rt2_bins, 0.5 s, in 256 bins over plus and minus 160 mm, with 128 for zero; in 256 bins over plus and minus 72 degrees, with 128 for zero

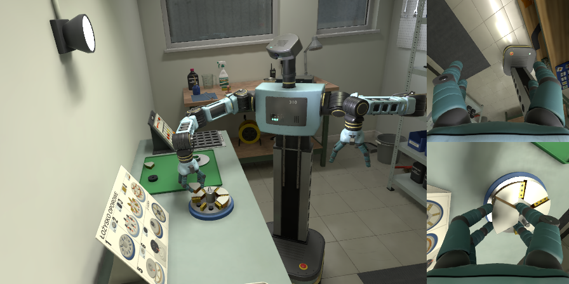R 564 -297 112, -8 5 -100, -80 59 10, 35, tips 18 -14 131, 19 37 132, -19 36 132, -19 -14 130. L 331 300 208, 0 0 -100, 0 -100 0, 112, tips 19 66 131, 19 -66 131, -19 -66 131, -19 66 131. Base. Camera 1500 288 783, -82 -41 -40, -41 91 -8

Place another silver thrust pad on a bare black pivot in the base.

0 142 138 105 128 129 130 208 128 128 128 128 128 128 128 128 128 128 128 128 128 128 128 128 128 128 0 128 128 128 128 128 128 128 128 128 128 128 128 128 128 128
